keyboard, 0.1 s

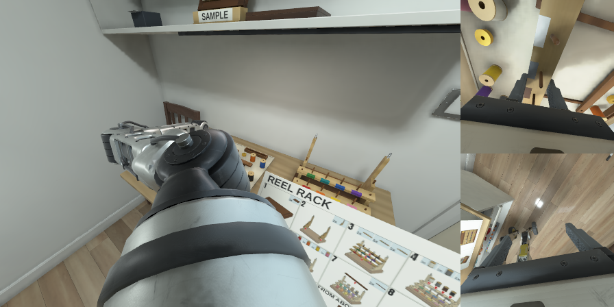R 396 297 -336, 0 100 0, 17 0 -99, 110. L -95 497 538, 14 99 -10, 57 0 82, 39. Base. Head 80 37. Camera 561, 0 60 80, 100 0 0

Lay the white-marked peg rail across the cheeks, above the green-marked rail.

L> d20 r6 s1 x10
